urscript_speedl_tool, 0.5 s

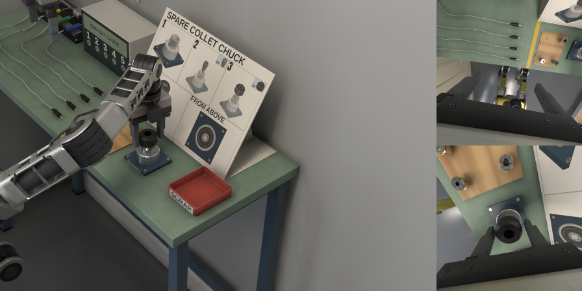R -125 1144 1441, 0 100 0, 82 0 57, 60. L -405 955 1641, 0 100 0, 59 0 -81, 110. Base. Camera 1221, 3 63 78, 100 -5 0

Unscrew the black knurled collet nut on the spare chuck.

speedl(in_tool([0.000, 0.000, 0.000, 0.00, 0.00, 0.01]), a=5) # right
rq_move(212) # right
speedl(in_tool([0.000, 0.000, 0.000, 0.00, 0.00, 0.00]), a=5) # left
rq_move(0) # left
set_base([0.000, 0.000, 0.000])
